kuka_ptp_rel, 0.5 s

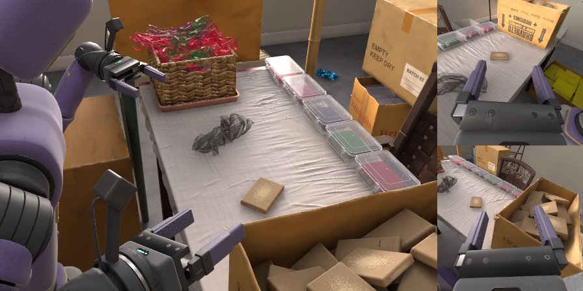R joints -30 51 85 136 -58 53 -40, 295 -273 262, 85 52 -7, 51 -79 35, 68. L joints 2 34 52 134 -63 77 -33, 300 210 189, 59 -80 -7, -81 -59 -2, 68. Torso joints 190. Camera 215 -586 605, 23 78 -59, 96 -29 0

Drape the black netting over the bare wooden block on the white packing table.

R: PTP_REL {A1 -0.04, A2 0.13, A3 0.07, A4 -0.04, A5 -0.03, A6 0.00, A7 0.15}
L: PTP_REL {A1 -1.02, A2 3.40, A3 -4.12, A4 2.40, A5 -11.79, A6 -6.36, A7 8.44}
L: GRIP(36.0)
